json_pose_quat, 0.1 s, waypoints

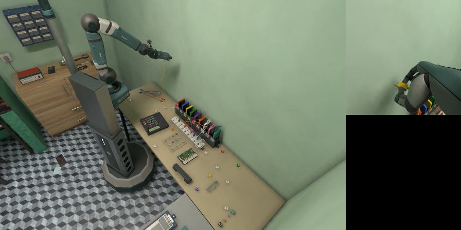R 480 -199 517, 64 19 -74, 33 -94 4, 3, tips 19 34 107, 18 60 108, 7 44 63. Base. Camera -597 -919 1249, 59 35 -73, 53 -85 1
{"arm": {"position": [0.480, -0.199, 0.517], "rotation": [0.041, -0.918, -0.166, -0.358], "gripper": 0.003, "thumb": [0.019, 0.034, 0.107], "index": [0.018, 0.060, 0.108], "middle": [0.007, 0.044, 0.063]}, "base": [0.000, 0.000, 0.000]}

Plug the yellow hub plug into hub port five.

{"arm": {"rotation": [0.046, -0.917, -0.170, -0.357], "gripper": 0.000, "thumb": [0.021, 0.057, 0.091], "index": [0.023, 0.039, 0.093]}}
